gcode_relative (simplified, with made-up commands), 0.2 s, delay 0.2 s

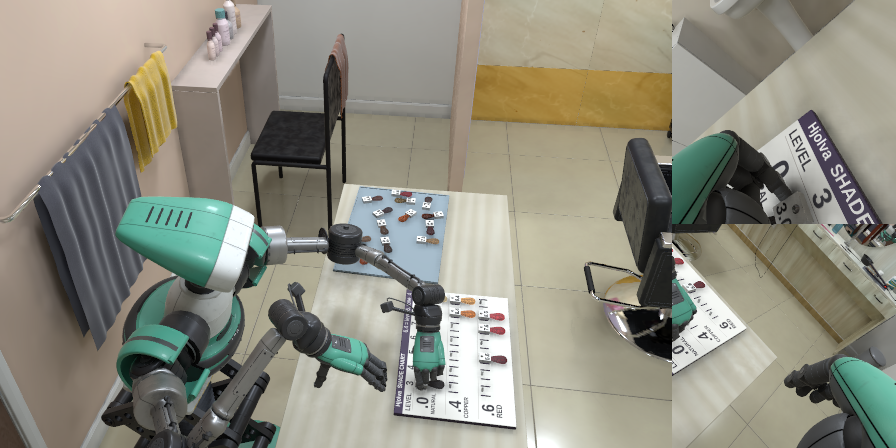R 501 -206 1171, 1 1 -100, 92 38 1, 96, tips 15 -12 123, 21 106 124, 4 106 125, -13 107 122, -28 104 102. L 607 79 867, 5 2 -100, -18 98 2, 11, tips 15 -28 125, 15 -64 125, 7 -45 62, -10 -43 56, -22 -42 51. Base. Camera 736 -1010 2191, -24 76 -61, 96 29 -2

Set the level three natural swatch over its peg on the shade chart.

T2 G91 G1 X0.0 Y0.0 Z0.0 A0.0 B0.0 C0.0 S15.4
T2 M100 (thumb) 0.0 2.6 0.2
T2 M100 (index) -0.1 -2.7 0.2
